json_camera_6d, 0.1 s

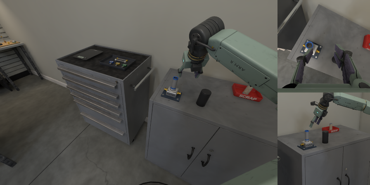R 247 -95 567, 19 33 92, 98 -7 -18, 66. Camera 459, 0 -77 -64
{"arm": {"position": [0.247, -0.095, 0.567], "rotation": [-0.003, -0.940, 0.340, 0.982, -0.068, -0.177], "gripper": 0.066}}

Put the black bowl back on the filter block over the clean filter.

{"arm": {"position": [0.304, -0.078, 0.552], "rotation": [-0.155, -0.818, 0.554, 0.980, -0.197, -0.017], "gripper": 0.066}}
